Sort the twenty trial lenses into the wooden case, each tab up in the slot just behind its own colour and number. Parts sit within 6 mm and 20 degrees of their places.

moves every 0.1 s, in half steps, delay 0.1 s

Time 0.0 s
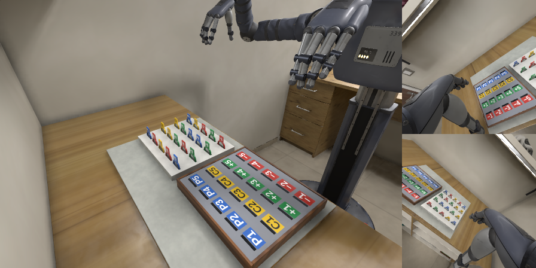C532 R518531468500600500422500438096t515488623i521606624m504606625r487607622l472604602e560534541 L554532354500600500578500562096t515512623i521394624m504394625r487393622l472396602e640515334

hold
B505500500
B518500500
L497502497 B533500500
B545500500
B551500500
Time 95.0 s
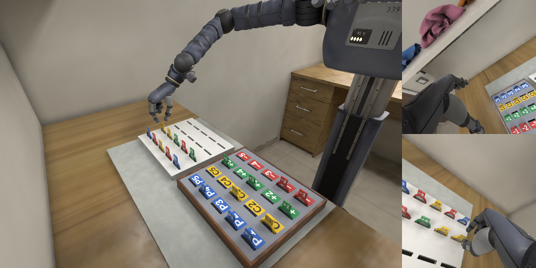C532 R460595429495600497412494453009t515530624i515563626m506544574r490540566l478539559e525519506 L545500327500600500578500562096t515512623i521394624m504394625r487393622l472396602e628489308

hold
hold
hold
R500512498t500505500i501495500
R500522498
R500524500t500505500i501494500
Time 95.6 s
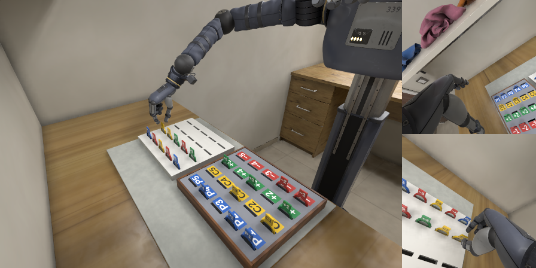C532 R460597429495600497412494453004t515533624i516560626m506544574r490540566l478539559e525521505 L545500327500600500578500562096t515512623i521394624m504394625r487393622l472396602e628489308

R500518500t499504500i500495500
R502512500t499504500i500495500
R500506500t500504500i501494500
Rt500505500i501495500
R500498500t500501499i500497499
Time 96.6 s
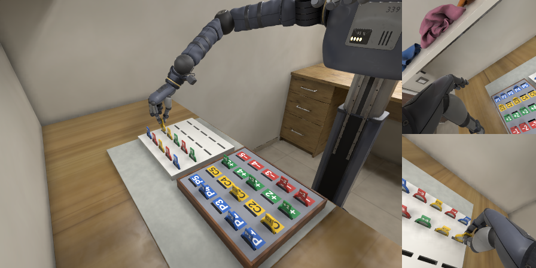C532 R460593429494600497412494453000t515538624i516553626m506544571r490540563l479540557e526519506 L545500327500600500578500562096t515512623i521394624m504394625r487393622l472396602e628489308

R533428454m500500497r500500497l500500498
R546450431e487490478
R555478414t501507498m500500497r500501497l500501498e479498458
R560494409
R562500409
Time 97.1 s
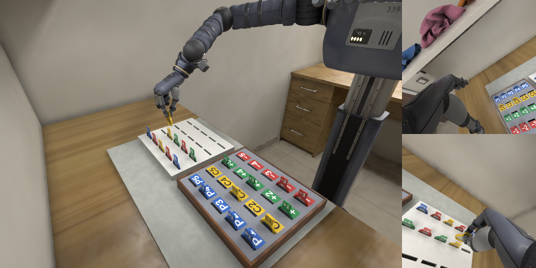C532 R473582410494600497412494453000t515539624i516553626m506544567r490540559l478540554e522518498 L545500327500600500578500562096t515512623i521394624m504394625r487393622l472396602e628489308

R562500409m500501498r500501499l500501499
R562500409
R562500409e483514422
R560500409m500500499r499501499e486510417
R560500409e491512412
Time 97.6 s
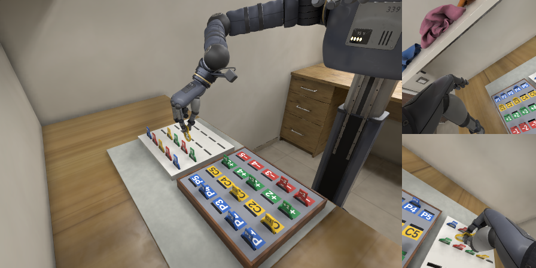C532 R490582384494600497412494453000t515539624i516553626m506545565r490542558l478541553e517522478 L545500327500600500578500562096t515512623i521394624m504394625r487393622l472396602e628489308

R562500409e497514409
R562500409e502512405
R561502411e508512406
R554510419e514516413
R547522433e517520429
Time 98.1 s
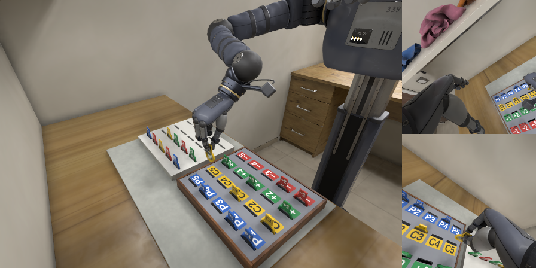C532 R506583360495600497412494453000t515539624i516553626m507545564r490542558l478542553e518526453 L545500327500600500578500562096t515512623i521394624m504394625r487393622l472396602e628489308

R530534459e515522456
R514540481e511520477
R505534495
R500522500
R500512502
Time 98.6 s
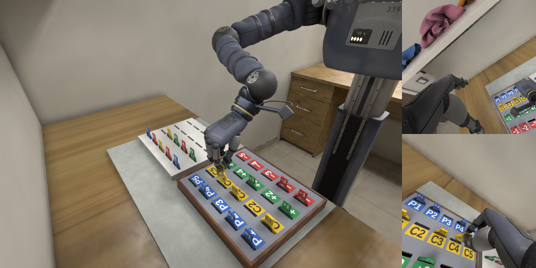C532 R511591354495600497412494453000t515539624i516553626m507545564r490542558l478542553e521531446 L545500327500600500578500562096t515512623i521394624m504394625r487393622l472396602e628489308

R500506500
hold
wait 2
R500500500
R500506500
R502510500
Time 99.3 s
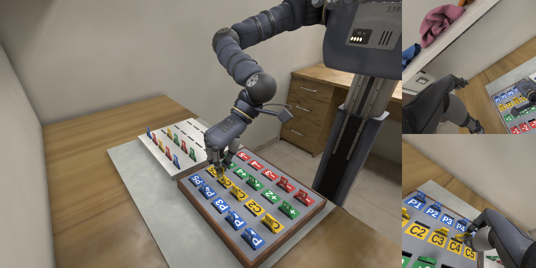C532 R511592354495600497412494453000t515539624i516553626m507545564r490542558l478542553e521532446 L545500327500600500578500562096t515512623i521394624m504394625r487393622l472396602e628489308

R502510500
R500510500
R500510500
R500510500
R500510500
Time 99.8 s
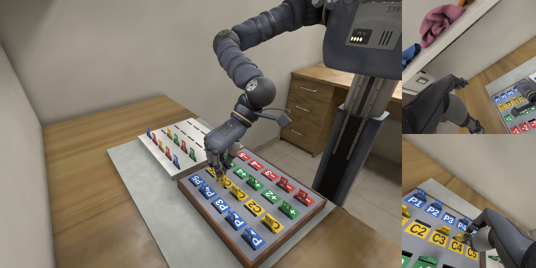C532 R511595353495600497412494453000t515539624i516553626m507545564r490542558l478542553e522533446 L545500327500600500578500562096t515512623i521394624m504394625r487393622l472396602e628489308

R502508500
R502508500
R500510500
R500510502
R500506502
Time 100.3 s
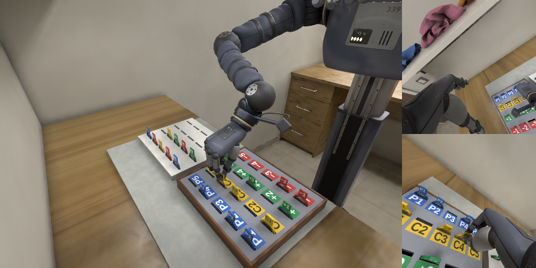C532 R511598353495600497412494453000t515539624i516553626m507545564r490542558l478542553e522535445 L545500327500600500578500562096t515512623i521394624m504394625r487393622l472396602e628489308

hold
R500502500
hold
R500500500
Rt501504499i501496499
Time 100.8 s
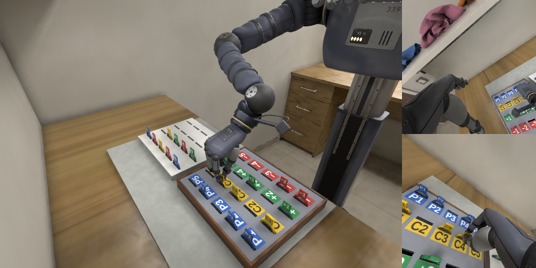C532 R511599354495600497412494453000t515539624i516553626m507545564r490542558l478542553e522535445 L545500327500600500578500562096t515512623i521394624m504394625r487393622l472396602e628489308

Rt500501500i500499500
R502498502t500498500i500501500
Rt500497500i499503500
R500498500t500496500i499504500
R500494500t500492500i499509500m500500502r500500502l500500501
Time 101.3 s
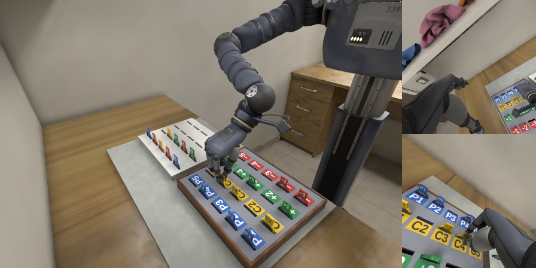C532 R511599354495600497412494453000t515536625i516555626m507545564r490542558l478542553e522535446 L545500327500600500578500562096t515512623i521394624m504394625r487393622l472396602e628489308

R498482502t500494500m500499505r500500503l500498504
R497464505m500500504r500499504l500499503
R486456519m500499506r500500504l501498504e485472524
R468462550m500499505l501499503e478470552
R451476574i500500499r500500502l501499503e480476576
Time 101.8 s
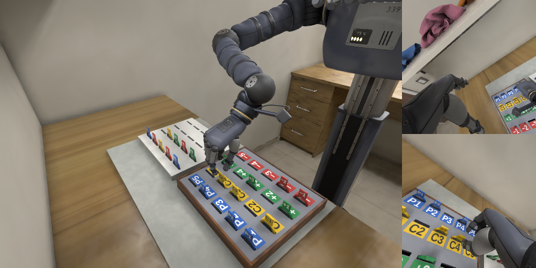C532 R509591357494600497412493453009t515530624i515564626m507544571r490541562l478540557e519530452 L545500327500600500578500562096t515512623i521394624m504394625r487393622l472396602e628489308

R443488586r500500502e485482589
R442496590m500500501e491486592
R442500590r500500501e497486589
R441502588r500499501e502484584
R439502589e506480583
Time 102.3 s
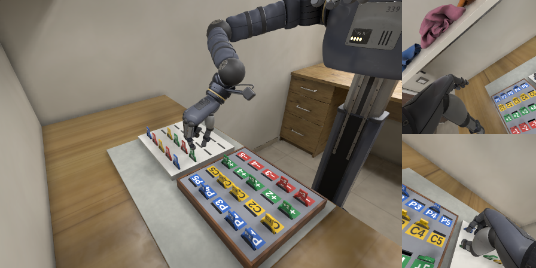C532 R493589381494600497412494453008t515530625i515563625m507543574r490541565l479539559e517525476 L545500327500600500578500562096t515512623i521394624m504394625r487393622l472396602e628489308

R440500591r500499501
R440498591
R441500588
R441504588
R446510579
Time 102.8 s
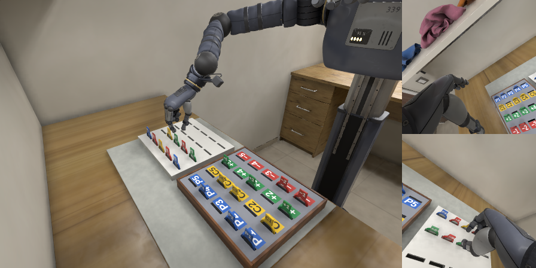C532 R476589406495600497412494453008t515530625i515563625m507543574r490540566l479539559e521521496 L545500327500600500578500562096t515512623i521394624m504394625r487393622l472396602e628489308

R457516565
R472520543
R488522519e500498502
R497518505
R500508498
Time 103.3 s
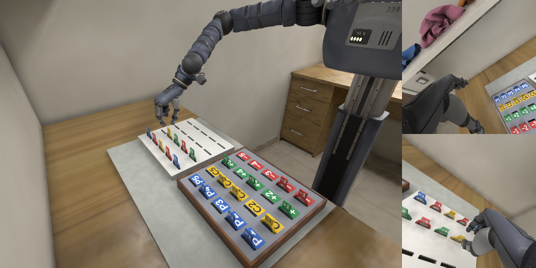C532 R468594418495600497412494453008t515530625i515563625m507543574r490540566l479539559e523520501 L545500327500600500578500562096t515512623i521394624m504394625r487393622l472396602e628489308

R502504500
hold
hold
R500500500
hold
R500506500t500506500i500497501
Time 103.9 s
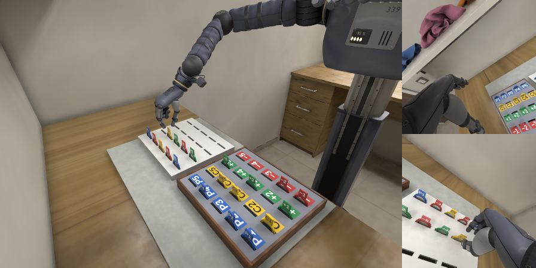C532 R468595418495600497412494453008t515530625i515563625m507543574r490540566l479539559e523521501 L545500327500600500578500562096t515512623i521394624m504394625r487393622l472396602e628489308

R498518500
R498524500i500495500
R500522500t500505500i501493500
R502516498t500505500i501493500
R500508498t500505500i501494500
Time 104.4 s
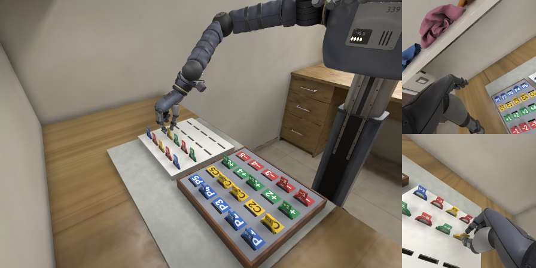C532 R468600418495600497412494453000t515537625i516557626m507543574r490540566l479539559e523523500 L545500327500600500578500562096t515512623i521394624m504394625r487393622l472396602e628489308

R500502500t500505500i501494499
Rt501503499i501495498
R500498502t501507497i501491497m500500498r500500498l500501498
R500490502t501508497m500500497r500500497l501500497
R500474500t501509497i501491497m500500497l501500497
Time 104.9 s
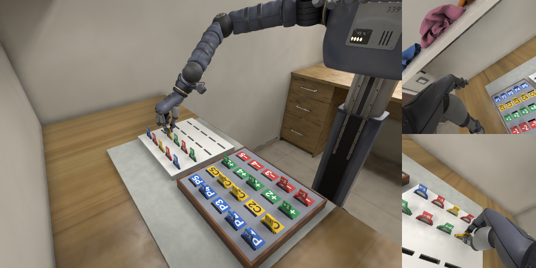C532 R468600418495600497412494453000t515539625i516554626m507543573r490540565l478539558e523523500 L545500327500600500578500562096t515512623i521394624m504394625r487393622l472396602e628489308

R500456498m500500497r500500497l501501498
R508440488m500500497r500500497l500500498
R518428471
R533436452m500500497r500500497l500500498
R546462431e484494465
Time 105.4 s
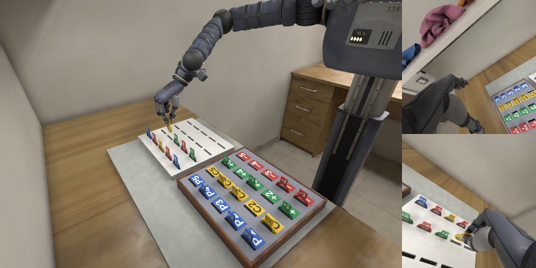C532 R470585414494600497412493453000t515539625i516553626m507543568r490540561l479539555e522519500 L545500327500600500578500562096t515512623i521394624m504394625r487393622l472396602e628489308

R554484419m500500497r500501498l501501498e478498445
R557494416e480510437
R557498416e483518432
R557500416m500501499r500501499l500501499e484514428
R555500416e487514423
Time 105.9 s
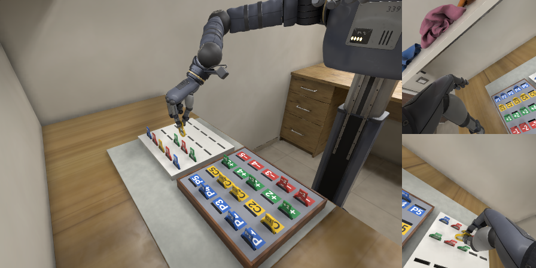C532 R485582392495600497412494453000t515539625i516553626m507543565r490541558l479540553e517521483 L545500327500600500578500562096t515512623i521394624m504394625r487393622l472396602e628489308

R555500416e491512422
R557500416e496514417
R557500416e500512416
R556500418e506512413
R556498418e510510414
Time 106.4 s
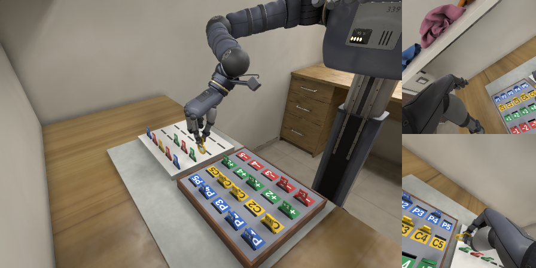C532 R501582369495600497412494453000t515539625i516553626m507544564r490541558l479541552e517524460 L545500327500600500578500562096t515512623i521394624m504394625r487393622l472396602e628489308

R556500418e516508413
R555500416e522508411
R557500416e528510412
R557500416e533508415
R553508423e537508418
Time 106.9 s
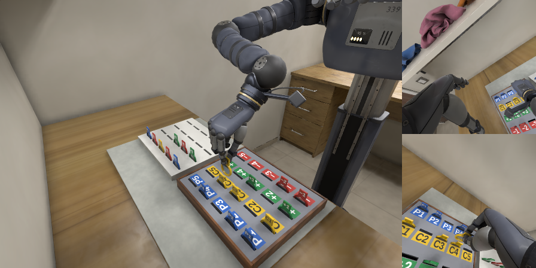C532 R516582345495600497412494453000t515539625i516553626m507544564r490541558l479541552e523527435 L545500327500600500578500562096t515512623i521394624m504394625r487393622l472396602e628489308

R547518433e538510430
R535530452
R519538473
R506536490
R500526500
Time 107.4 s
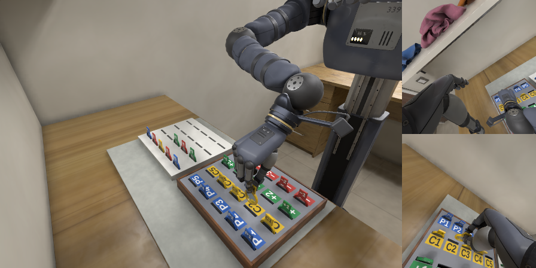C532 R526589332495600497412494453000t515539625i516553626m507544564r490541558l479541552e531531423 L545500327500600500578500562096t515512623i521394624m504394625r487393622l472396602e628489308

R498514502
R500506502
hold
R500502500
hold
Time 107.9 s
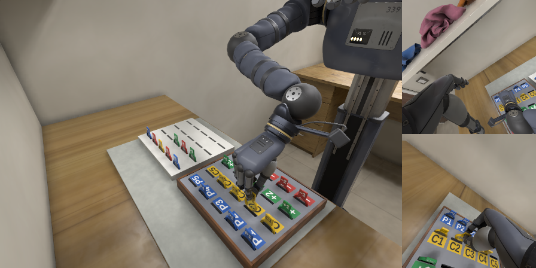C532 R526592332495600497412494453000t515539625i516553626m507544564r490541558l479541552e532532423 L545500327500600500578500562096t515512623i521394624m504394625r487393622l472396602e628489308

R500500500
hold
R502502502
R502506502
R500508502
R500510502
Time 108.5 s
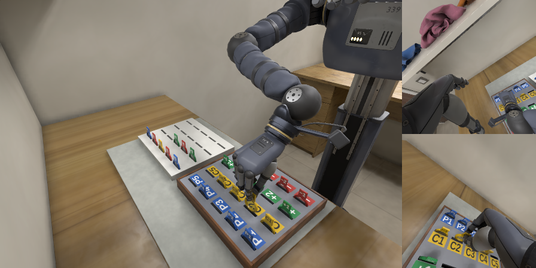C532 R526593332495600497412494453000t515539625i516553626m507544564r490541558l479541552e532533423 L545500327500600500578500562096t515512623i521394624m504394625r487393622l472396602e628489308

R500510500
R500510500
R500508500
R500508500
R500510500
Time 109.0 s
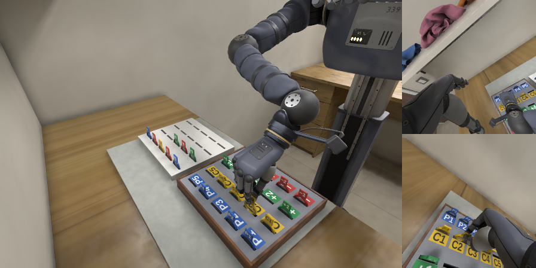C532 R526596332495600497412494453000t515539625i516553626m507544564r490541558l479541552e532534423 L545500327500600500578500562096t515512623i521394624m504394625r487393622l472396602e628489308

R500510502
R500510502
R500510500
hold
R500502500
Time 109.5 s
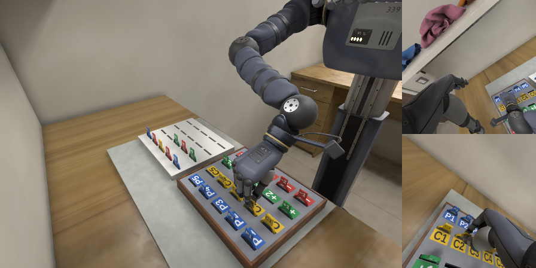C532 R526599332495600497412494453000t515539625i516553626m507544564r490541558l479541552e533536423 L545500327500600500578500562096t515512623i521394624m504394625r487393622l472396602e628489308

hold
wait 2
Rt501505499i501496499
R502500502t501500500i500499500
Rt500498500i500501500
Rt500497500i500502500
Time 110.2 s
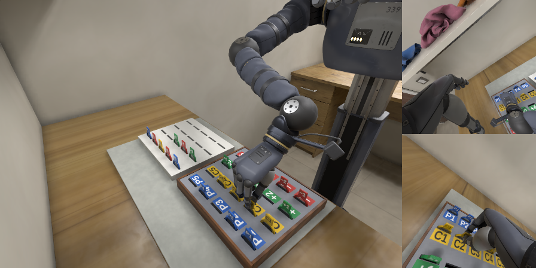C532 R526599332495600497412494453000t515538625i516555626m507544564r490541558l479541552e533536423 L545500327500600500578500562096t515512623i521394624m504394625r487393622l472396602e628489308

R500496500t500496500i500504500
R500488500t500493500i498512500m500500502r500500502l500499502
R498472502t500493499i497517499m500499506r500498503l501498503e490480502
R494458511t500496499i499509498m500500506r500499506l500498505
R476458538i500502499l500499504
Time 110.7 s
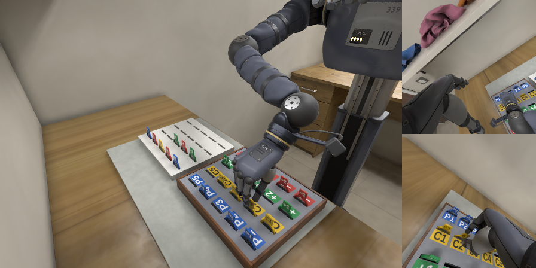C532 R526595333494600497412494453009t515530624i515564626m507544568r490540560l479540554e531533425 L545500327500600500578500562096t515512623i521394624m504394625r487393622l472396602e628489308

R459468564t500501500m499500502l500500503
R444484582m499500502r500500502e455484584
R439494589m500500502r500500502l500500502e458482591
R438498591m500500502
R440500591m500500502
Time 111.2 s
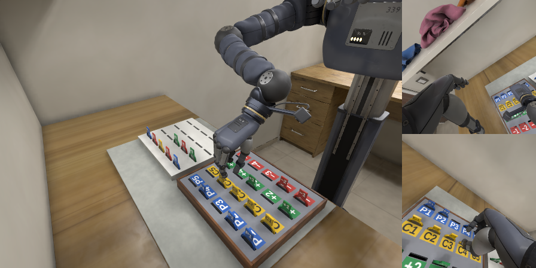C532 R512589352494600496412493453009t515530624i515564625m506544572r490540565l478539559e520528447 L545500327500600500578500562096t515512623i521394624m504394625r487393622l472396602e628489308

R439502589r500500501
R439500589e485482593
R440500591m500500501l501500500
R440500591
R440500591
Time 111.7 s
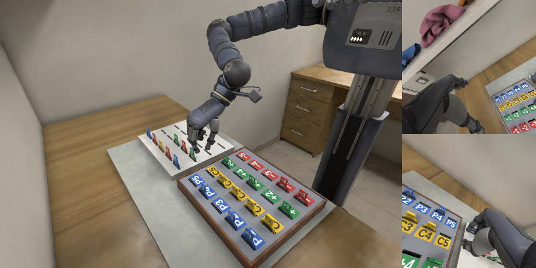C532 R496589377494600497412494453008t515530624i515564625m506544574r490540566l479539559e517525473 L545500327500600500578500562096t515512623i521394624m504394625r487393622l472396602e628489308

R439500589
R439502589e510478576
R441506588
R449512575
R463520555
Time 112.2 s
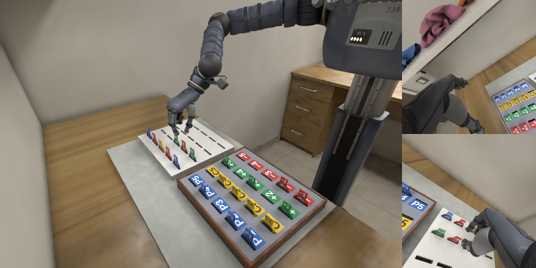C532 R479590402495600497412494453008t515530624i515564625m506544574r490540566l479539559e520521493 L545500327500600500578500562096t515512623i521394624m504394625r487393622l472396602e628489308

R480522529
R492520510
R500514500
hold
R500502500
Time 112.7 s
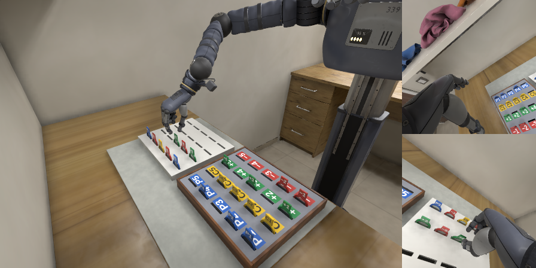C532 R475595407495600497412494453008t515530624i515564625m506544574r490540566l479539559e521522495 L545500327500600500578500562096t515512623i521394624m504394625r487393622l472396602e628489308

hold
hold
hold
R500512500t500504500i500496500
R500524500
R500524500t500504500i500495500
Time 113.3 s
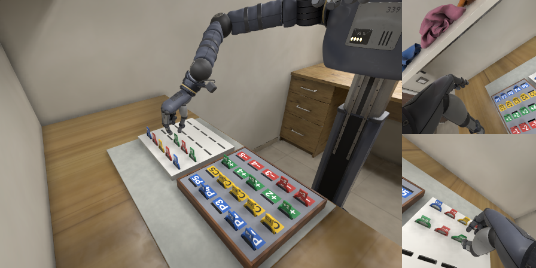C532 R475597408495600497412494453006t515532624i515562625m506544574r490540566l479539559e521524494 L545500327500600500578500562096t515512623i521394624m504394625r487393622l472396602e628489308

R498518498t500504500i500495500
R500512500t500504500i500495500
R502506500t500504500i501495500
Rt500504500i501495500
R500498500t500504500i501495500
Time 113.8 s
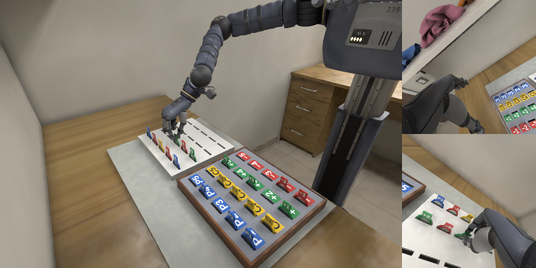C532 R475601407495600497412494453000t515538624i516555626m506544574r490540566l479539559e521525493 L545500327500600500578500562096t515512623i521394624m504394625r487393622l472396602e628489308

R500492500t500502499i500497499
R500482500t501506498i501493497m500500498r500500498l500500498
R500462500t501507497i501493497m500500497r500500497
R503444497t501509497i501492497m500500497l500500497e497474507
R520430481t501508498m500500497r500500497e493468497
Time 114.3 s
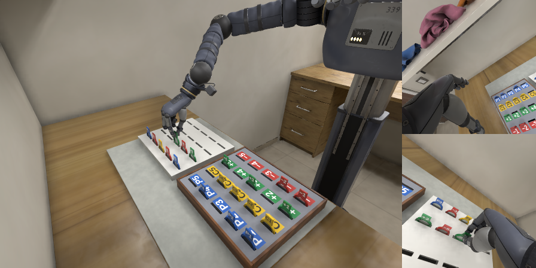C532 R475594407494600497412494453000t515539624i516553625m506544572r490540564l479539558e521522495 L545500327500600500578500562096t515512623i521394624m504394625r487393622l472396602e628489308

R541430462m500500497r500500497l501501498
R561452442m500500497r500500497l501501498
R573476429
R578494426m500500497r500500497l500500498
R580500425500500498500e487512429
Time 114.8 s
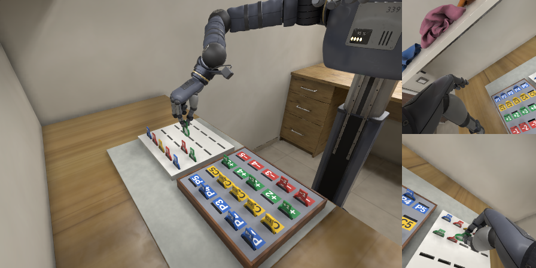C532 R490582393494600497412494453000t515539624i516553626m506544568r491540560l479540554e518521485 L545500327500600500578500562096t515512623i521394624m504394625r487393622l472396602e628489308

R580500425e489510423
R580498425m500501498r499501499l500501499e494516417
R580500425e499518412
R578502428e503514411
R570512434r500502499
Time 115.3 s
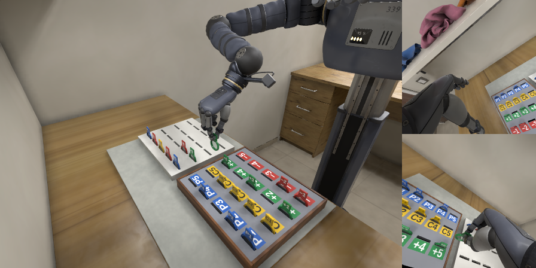C532 R512582373495600497412494453000t515539624i516553626m506545565r490541558l478541553e517524462 L545500327500600500578500562096t515512623i521394624m504394625r487393622l472396602e628489308

R559524444
R539536465
R517540484
R505532497
R500522500
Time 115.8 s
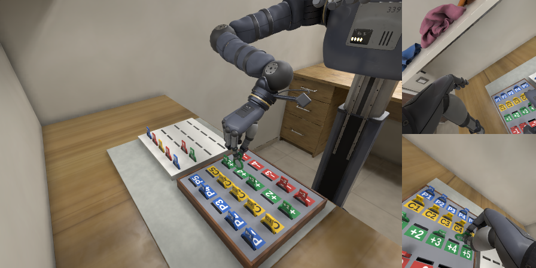C532 R523590362495600497412494453000t515539624i516553626m506545565r490542557l479541552e520531451 L545500327500600500578500562096t515512623i521394624m504394625r487393622l472396602e628489308

R500512500
hold
hold
R500500502
hold
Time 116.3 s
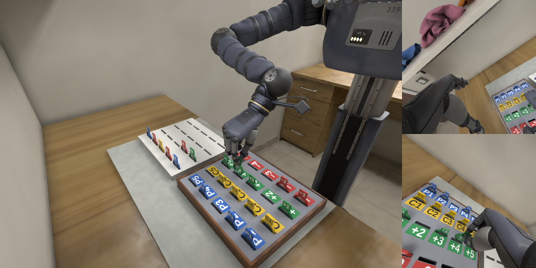C532 R523592362495600497412494453000t515539624i516553626m506545565r490542557l479541552e520532451 L545500327500600500578500562096t515512623i521394624m504394625r487393622l472396602e628489308

hold
R500500500
R500502502
R502506502
R502510502
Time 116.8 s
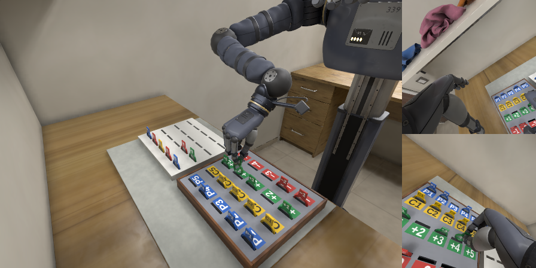C532 R523593362495600497412494453000t515539624i516553626m506545565r490542557l479541552e520532451 L545500327500600500578500562096t515512623i521394624m504394625r487393622l472396602e628489308

R500510502
R500510502
R500510500e501498496
R500510500
R500510500
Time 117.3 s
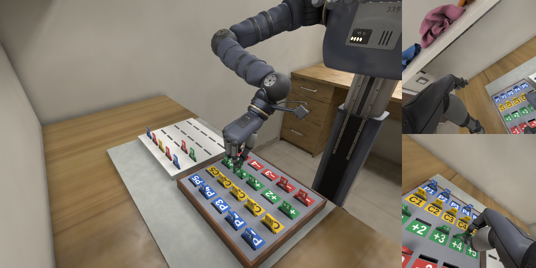C532 R523596363495600497412494453000t515539624i516553626m506545565r490542557l479541552e520533451 L545500327500600500578500562096t515512623i521394624m504394625r487393622l472396602e628489308

R500510500
R500510500
R500510500
R502508500
R502506500
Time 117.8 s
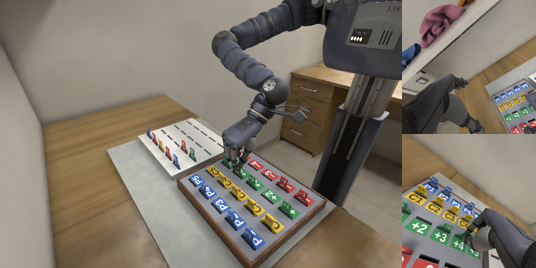C532 R523598363495600497412494453000t515539624i516553626m506545565r490542557l479541552e521534451 L545500327500600500578500562096t515512623i521394624m504394625r487393622l472396602e628489308

hold
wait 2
Rt501504499i501496499
R502498502t501500500i500499500
Rt500498500i500501500
Rt500497500i500503500
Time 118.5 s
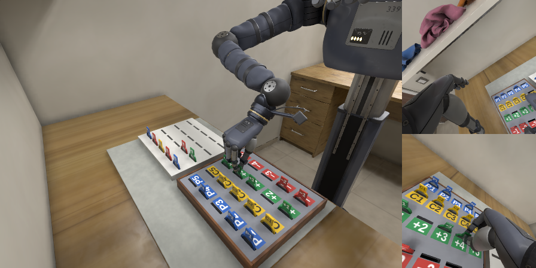C532 R524599363495600497412494453000t515538625i516554626m506545565r490542557l479541552e521535451 L545500327500600500578500562096t515512623i521394624m504394625r487393622l472396602e628489308

R500496500t500496500i500504500
R498490500t500493500i499508500m500500502r500500502l500500502
R498472502m500498504r500500503l500500503
R493458508m500499503r500500504l500500503
R467458526t500499500m500498505r500498506l501498503
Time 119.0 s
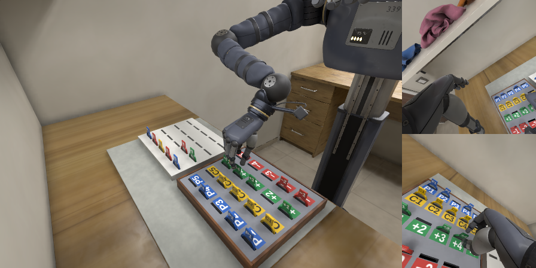C532 R523593363495600496412494453008t515530625i516562626m506543568r490542560l478541555e520532452 L545500327500600500578500562096t515512623i521394624m504394625r487393622l472396602e628489308

R443468547r500498504l501498503e482466557
R426482563m500499504r500498503l500498503e485468571
R419492569r500500502l500500502e491478582
R417498569m500501502l500500502e497482580
R418500567r500500501e501482571
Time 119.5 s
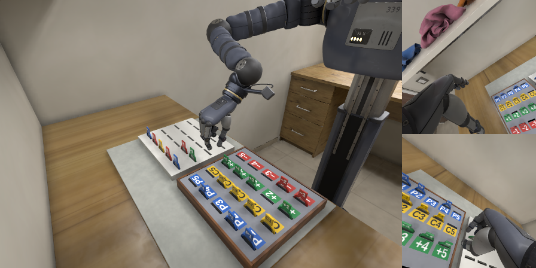C532 R503589380495600497412494453007t515530625i515563626m506542573r490540566l479539559e517525472 L545500327500600500578500562096t515512623i521394624m504394625r487393622l472396602e628489308

R418502567e504482567
R422506566m500501501
R435514557
R452522541
R474522522
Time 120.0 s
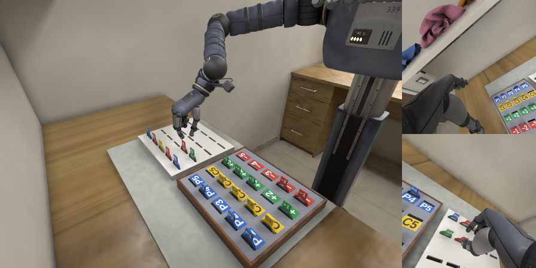C532 R484592396495600496412494453008t515530625i515563626m507544574r490540566l479539560e519523486 L545500327500600500578500562096t515512623i521394624m504394625r487393622l472396602e628489308

R492520508
R500514500
R500506500
hold
hold
